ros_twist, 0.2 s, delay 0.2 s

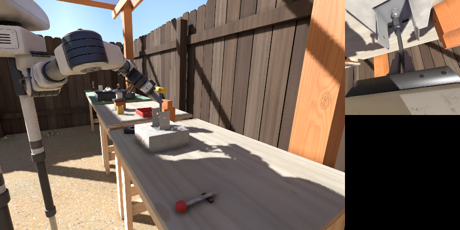R 716 72 221, 70 7 -71, -9 100 1, 11. Base. Camera 518 -798 358, 28 93 -23, 96 -29 1

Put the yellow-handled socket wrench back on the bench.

twist: {linear: {x: 0.029, y: -0.078, z: 0.097}, angular: {x: 0.77, y: 0.09, z: -0.73}}
gripper: {position: 0.000}
cmd_vel: {linear: {x: 0.000, y: 0.000}, angular: {z: 0.00}}
